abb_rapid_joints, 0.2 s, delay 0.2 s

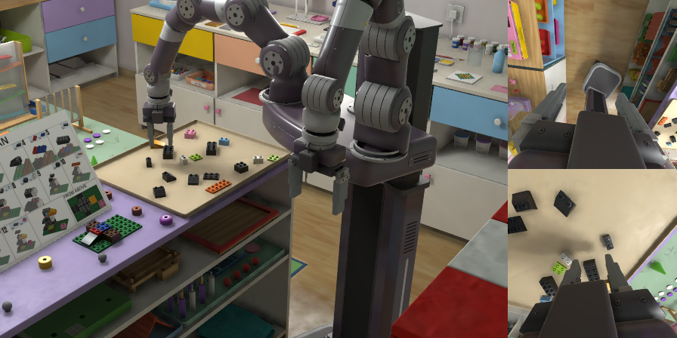R joints 66 50 31 71 0 28 -124, 238 -589 841, 0 1 -100, 84 -55 -1, 47. L joints 21 4 9 134 0 34 -3, 301 280 1075, 0 0 -100, 30 -95 0, 94. Torso joints 773. Base. Camera 1082 1265 1777, -48 -75 -45, -85 53 1
T_ROB_R: MoveAbsJ [66.2,49.8,31.3,71.4,0.5,28.0,-123.5], vmax, fine, tool0;
T_ROB_R: g_MoveTo 47.1;
T_ROB_L: MoveAbsJ [20.9,3.5,8.6,133.6,-0.1,34.4,-3.4], vmax, fine, tool0;
T_ROB_L: g_MoveTo 94.0;
Set_torso [773.1];
Set_base [0.0,0.0,0.0];

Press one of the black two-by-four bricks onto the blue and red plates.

T_ROB_R: MoveAbsJ [72.4,57.4,28.8,64.5,0.1,29.4,-133.2], vmax, fine, tool0;
T_ROB_R: g_MoveTo 47.6;
T_ROB_L: MoveAbsJ [21.0,3.6,8.6,133.5,-0.1,34.4,-3.4], vmax, fine, tool0;
Set_base [0.1,0.0,0.0];
